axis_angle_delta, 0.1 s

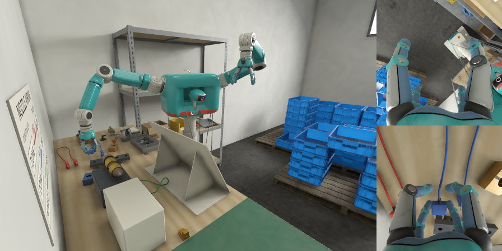R 161 -717 51, -7 -1 -100, 57 82 -5, 41, tips 0 -25 123, 25 0 123, 0 29 125, -29 0 125. L 466 130 433, 0 0 -100, 0 -100 0, 126, tips 0 73 123, 73 0 123, 0 -73 123, -73 0 123. Base. Camera 1299 -544 510, -88 36 -30, 38 92 -1

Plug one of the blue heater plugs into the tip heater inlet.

right position: 0.0 0.0 1.1; rotation: 0.80 0.60 -0.10 0.1; gripper: 2.6; thumb: 0.0 0.0 0.0; index: 0.0 0.0 0.0; middle: 0.0 -1.6 -0.6; ring: 1.6 0.0 -0.6
left position: 0.0 0.0 0.0
base: 0.0 0.0 0.0
